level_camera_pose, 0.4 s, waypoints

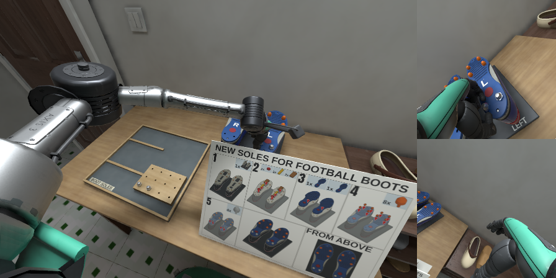R 462 3 208, 0 100 0, 34 0 94, 96, tips 15 -12 123, 21 106 124, 4 106 125, -13 107 122, -28 104 102. L 162 421 384, 1 100 -1, -54 0 -84, 14, tips 17 -26 107, 17 -68 108, 7 -43 73, -10 -39 64, -22 -39 59. Base. Head 20 39. Camera 554, -3 71 71, 100 4 0
R616501302500600500534500594096t500500500i500500500m500500500r500500500l500500500 L540605346501600499446500416014t500500500i500500500m500500500r500500500l500500500 B500500500 E500500

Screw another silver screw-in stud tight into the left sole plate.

L541605346501600500530500405013t500498500i500503500r500499502
